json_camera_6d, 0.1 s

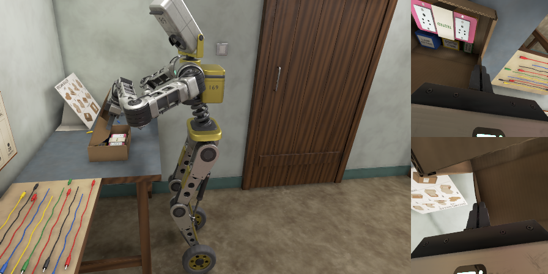R -496 -127 1435, -99 6 -12, 14 40 -91, 2. L -444 -47 1214, -43 85 31, 21 43 -88, 2. Base. Camera 657, 5 -91 -41
{"right": {"position": [-0.496, -0.127, 1.435], "rotation": [0.011, 0.915, 0.402, 0.136, 0.397, -0.908], "gripper": 0.002}, "left": {"position": [-0.444, -0.047, 1.214], "rotation": [0.876, 0.317, 0.362, 0.209, 0.426, -0.880], "gripper": 0.002}, "base": [0.000, 0.000, 0.000]}

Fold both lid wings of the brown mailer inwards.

{"right": {"position": [-0.491, -0.122, 1.437], "rotation": [-0.044, 0.925, 0.378, 0.100, 0.381, -0.919], "gripper": 0.000}, "left": {"position": [-0.440, -0.042, 1.220], "rotation": [0.838, 0.348, 0.420, 0.244, 0.450, -0.859], "gripper": 0.000}, "base": [0.000, 0.000, 0.001]}
